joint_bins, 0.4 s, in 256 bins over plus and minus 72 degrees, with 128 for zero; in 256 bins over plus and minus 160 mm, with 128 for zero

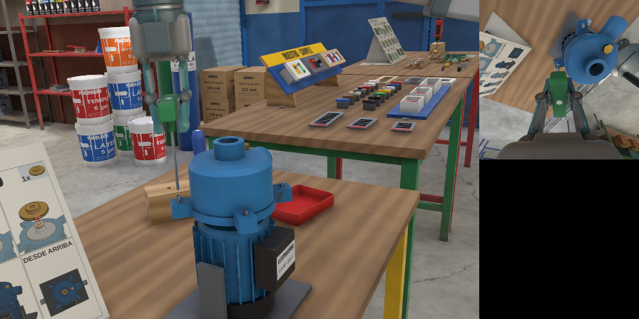R joints -15 102 209 209 1 -103 -108, 876 220 316, -2 1 -100, -84 -55 1, 20. Torso joints 613. Base. Camera 490 680 451, 50 -81 -31, -86 -51 -5

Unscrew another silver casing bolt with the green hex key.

128 128 125 125 128 130 218 29 128 128 128 128
